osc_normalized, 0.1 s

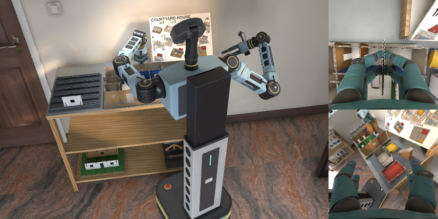R 283 -396 270, 57 62 -54, 55 -78 -32, 112, tips 19 -66 131, 19 66 131, -19 66 131, -19 -66 131. L 647 34 166, 32 -10 -94, -32 -95 -1, 0, tips 19 7 130, 19 -6 131, -19 -6 129, -19 7 130. Base. Camera -1097 674 1307, 69 -31 -65, -44 -89 -4

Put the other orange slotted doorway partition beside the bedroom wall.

[0.000, 0.000, 0.000, 0.000, 0.000, 0.000, -1.00, 0.000, 0.000, 0.000, 0.000, 0.000, 0.000, 0.000, 0.000, 0.000, 0.000, 0.000, 0.000, 0.000, 0.000, -0.016, 0.000, 0.000, 0.000, 1.00, 0.000, 0.000, 0.000, 0.000, 0.000, 0.000, 0.000, 0.000, 0.000, 0.000, 0.000, 0.000, 0.000, 0.000, 0.000]
